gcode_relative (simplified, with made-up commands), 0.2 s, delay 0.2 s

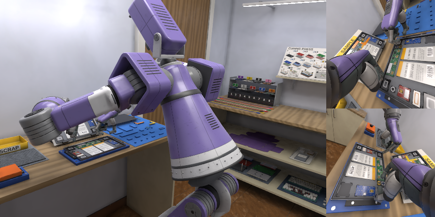R 455 46 848, -6 3 -100, 38 92 0, 16, tips 17 24 106, 17 66 108, 7 43 73, -10 40 65. L 482 211 859, 0 0 -100, -70 71 0, 0, tips 21 -44 80, 17 -48 124, 7 -43 74, -10 -40 66. Base. Camera -536 728 1316, 64 -72 -25, -74 -67 5

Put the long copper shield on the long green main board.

T1 G91 G1 X-12.0 Y-48.1 Z-0.7 A-0.2 B-0.5 C-7.6 S11.8
T1 M100 (thumb) -1.2 -1.7 -0.9
T1 M100 (index) 0.3 -1.8 -1.0
T2 G91 G1 X0.2 Y-3.3 Z0.4
